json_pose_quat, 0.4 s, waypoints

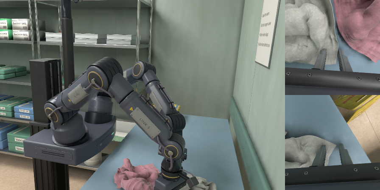R 549 -347 857, 0 0 -100, -51 -86 0, 30. L 523 -134 858, 0 0 -100, -92 39 0, 28. Base. Camera 628 -1029 1409, -25 94 -24, 96 27 3
{"right": {"position": [0.549, -0.347, 0.857], "rotation": [0.001, 0.964, -0.266, 0.001], "gripper": 0.030}, "left": {"position": [0.523, -0.134, 0.858], "rotation": [0.000, -0.552, 0.834, 0.001], "gripper": 0.028}, "base": [0.000, 0.000, 0.000]}

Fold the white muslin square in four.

{"right": {"position": [0.550, -0.346, 0.854]}, "left": {"position": [0.522, -0.134, 0.855], "rotation": [0.000, -0.551, 0.834, 0.000]}}
